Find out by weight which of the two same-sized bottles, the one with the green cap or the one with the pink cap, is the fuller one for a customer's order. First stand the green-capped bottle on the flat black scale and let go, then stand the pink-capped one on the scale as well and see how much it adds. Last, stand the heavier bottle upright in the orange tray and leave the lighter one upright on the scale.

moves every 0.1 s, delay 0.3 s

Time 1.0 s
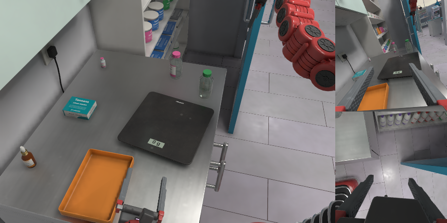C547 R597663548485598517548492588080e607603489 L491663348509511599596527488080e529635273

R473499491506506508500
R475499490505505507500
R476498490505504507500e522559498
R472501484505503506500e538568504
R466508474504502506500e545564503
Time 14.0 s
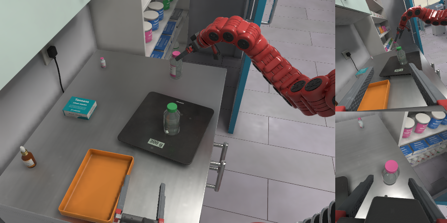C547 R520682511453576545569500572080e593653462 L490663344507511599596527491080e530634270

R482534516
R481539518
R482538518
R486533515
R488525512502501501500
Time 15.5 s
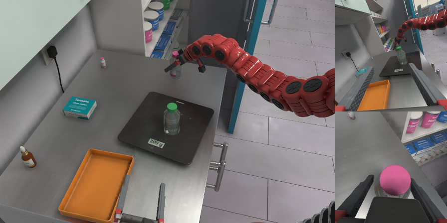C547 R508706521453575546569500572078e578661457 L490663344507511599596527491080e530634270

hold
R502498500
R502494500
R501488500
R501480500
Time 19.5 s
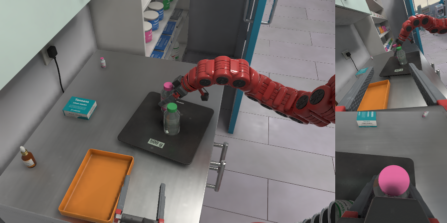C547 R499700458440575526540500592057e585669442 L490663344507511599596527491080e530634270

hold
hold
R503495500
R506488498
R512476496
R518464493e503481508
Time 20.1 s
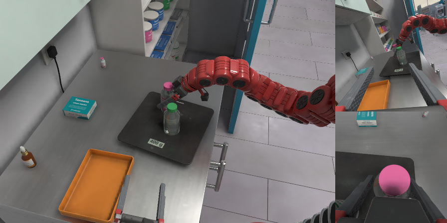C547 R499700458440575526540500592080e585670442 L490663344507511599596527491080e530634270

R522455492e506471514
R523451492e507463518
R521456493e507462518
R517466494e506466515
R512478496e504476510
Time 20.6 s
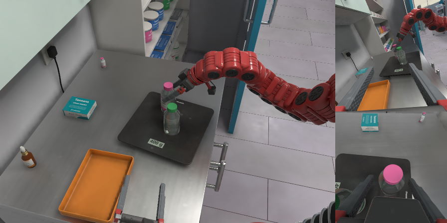C547 R505687456439575526540500592080e587664444 L490663344507511599596527491080e530634270

Re501485506
hold
R502498500
hold
hold
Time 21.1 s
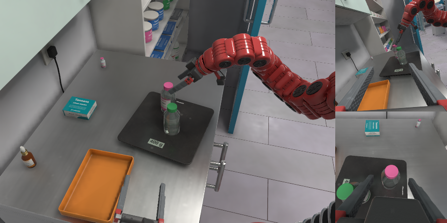C547 R510676454439575526540500592080e590652450 L490663344507511599596527491080e530634270

R501495493500499500500e499493500
R501491486500498500500e500489499
R501488476500495501500e500482500
R502488468500493501500e500483498 Le499501500
R502491462500492501500e498489494 Le499501500
R502495459500491501500e495496491
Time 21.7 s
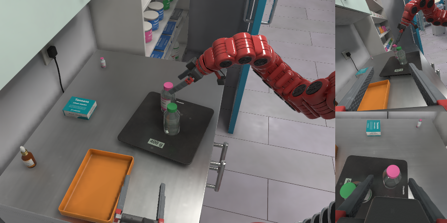C547 R510675452439575526539500592080e590649450 L490663344507511599596527491080e530634270

R501501458500491501500e496500490
R501506461500491501500e497503490
R502509468500493501500
R502508476
R502506486
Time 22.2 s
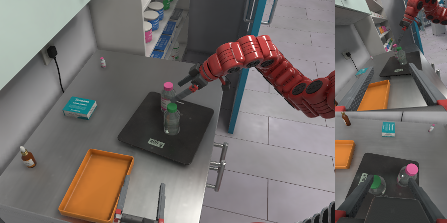C547 R510672436436574519528500596080e589645448 L490663344507511599596527491080e530634270

hold
R501500498500499500500
hold
hold
hold
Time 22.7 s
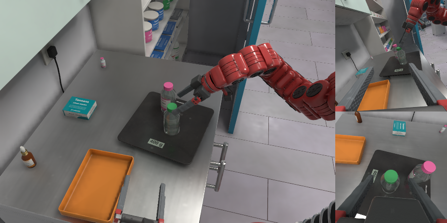C547 R511676426434573515523500597080e589647445 L490663344507511599596527491080e530634270

R499506502
R495514503e501513496
R491526504e501524492
R488535504e501533488
R487540504e501537486
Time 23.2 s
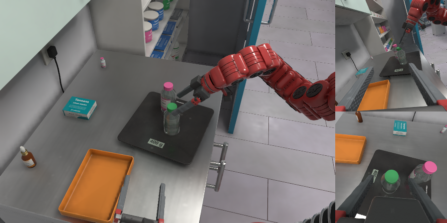C547 R510677427434574515522500598080e589647445 L490663344507511599596527491080e530634270

R488540504e501538485
R491534504500500501500e501533487
R493527503
R495519503
R497514502
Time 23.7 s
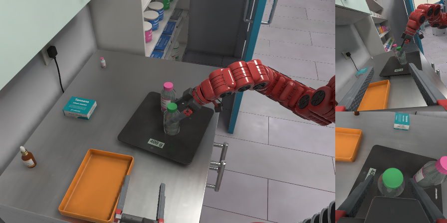C547 R504692428434574515522500598080e589660440 L490663344507511599596527491080e530634270

R498508501
hold
hold
R501499501500500500464
hold
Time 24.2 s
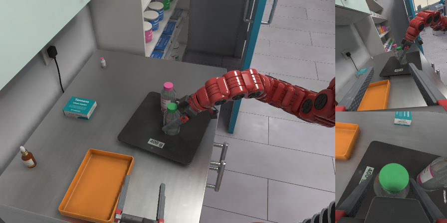C547 R502699428434573515522500598080e590667438 L490663344507511599596527491080e530634270

hold
hold
hold
hold
hold
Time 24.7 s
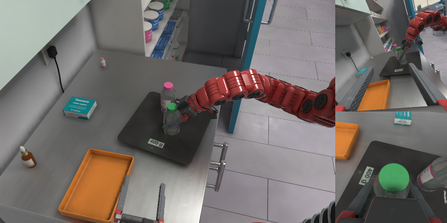C547 R502699429434573515522500598058e590667438 L490663344507511599596527491080e530634270

R501494500
R501488500
R501479500
R501474500
R502474500
R502478500
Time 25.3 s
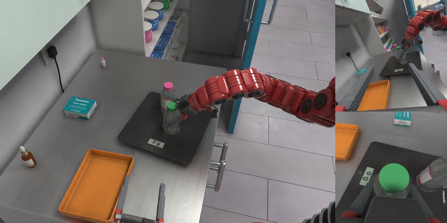C547 R502697429434573515522500598058e589666438 L490663344507511599596527491080e530634270

R501485500
R501492500
hold
hold
R495498494
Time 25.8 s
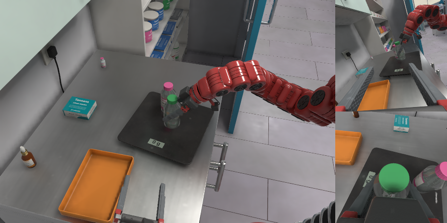C547 R502689429434573515522500598058e587662439 L490663344507511599596527491080e530634270

R486498487500499500500
R474498476500496500500
R465498468500494500500
R457498460500493500500
R452496456500492501500
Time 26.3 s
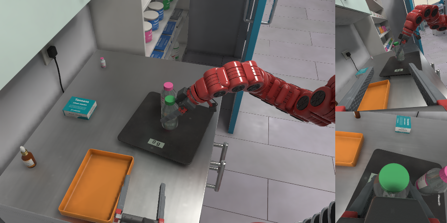C547 R499689426434574514521500598058e584662437 L490663344507511599596527491080e530634270

R450495453501491502500
R450496453501491501500
R450496453501491501500
R450496453500491502500
R452501453500491501500
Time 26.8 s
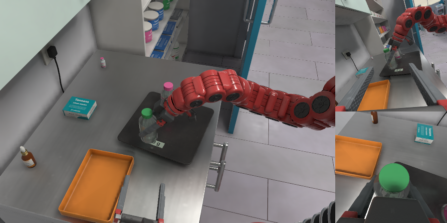C547 R479690409433574506509501600058e569660423 L490663344507511599596527491080e530634270

R453504454501491502500
R458512458501492501500
R466519464501493501500
R477523473
R487524484
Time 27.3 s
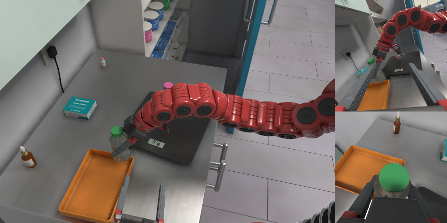C547 R457691389433574496496501600058e553655399 L490663343506511599596527491080e530634270

R494520492501499501500
R499517497
R501513500
R501509502
hold
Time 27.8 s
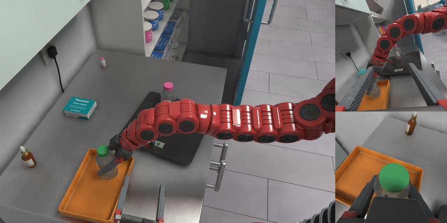C547 R448701380433574493490501600058e545652386 L490663343506511599596527491080e530634270

hold
hold
hold
R502501501500500500522
hold
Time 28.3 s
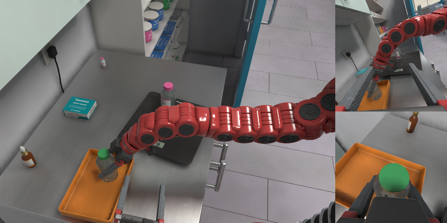C547 R448704380432573493490500600058e545654385 L490663343507511599596527491080e530634270

hold
hold
R501498500
hold
R503494501
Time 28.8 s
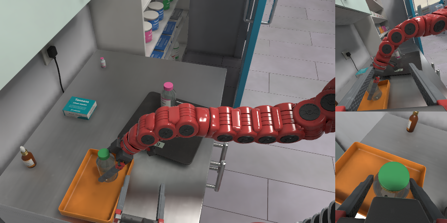C547 R448705380432573493490500600080e545655385 L490663344507511599596527491080e530634270

R508488502
R515478503
R523468503
R528457503
R533451503
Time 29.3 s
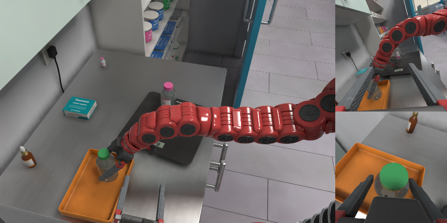C547 R450703380433574493490500600080e546655386 L490663343507511599596527491080e530634270

R535447504e513484524
R537447504
R536448503
R534452504
R528459505
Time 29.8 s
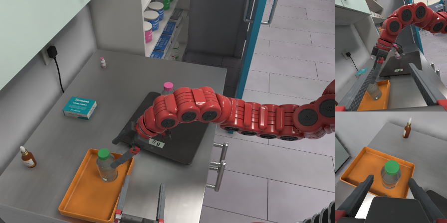C547 R462684381432573494491500600080e553655395 L490663343507511599596527491080e530634270

R522468504
R514479503
R508489502
hold
hold
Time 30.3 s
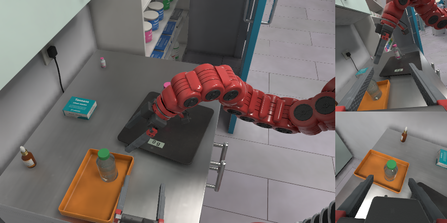C547 R474667382432573494490500600080e557647404 L490663343507511599596527491080e530634270

hold
hold
R502498501
R502498502
hold
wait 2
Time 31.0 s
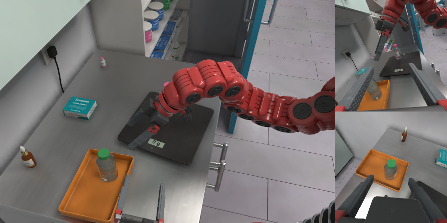C547 R475665382432573493490500600080e557645405 L490663344507511599596527491080e530634270

hold
hold
hold
hold
hold
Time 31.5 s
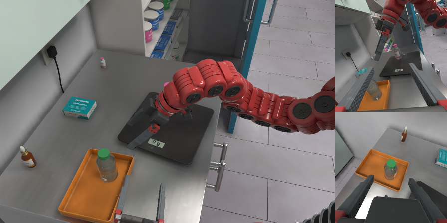C547 R475665383432573493490500600080e557645405 L490663344507511599596527491080e530634270

hold
hold
hold
hold
hold
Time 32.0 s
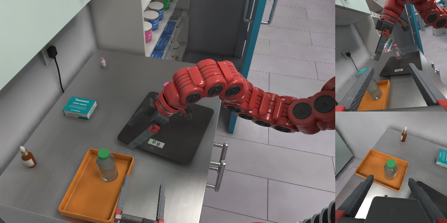C547 R475665383432573493490500600080e557645405 L490663344507511599596527491080e530634270

done
